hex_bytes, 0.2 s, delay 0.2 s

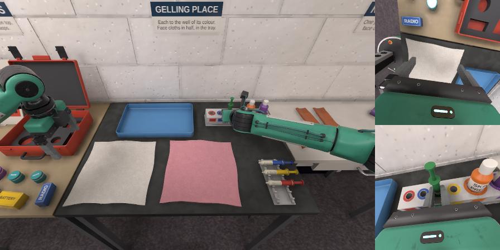R 203 521 625, -1 51 86, 100 0 1, 16. L -392 420 358, 1 100 0, -1 0 100, 110. Base. Head 0 44. Camera 1386, 0 70 72, 100 0 0

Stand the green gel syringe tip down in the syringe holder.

80480380A800800800C14800800800800800800000800800800800800
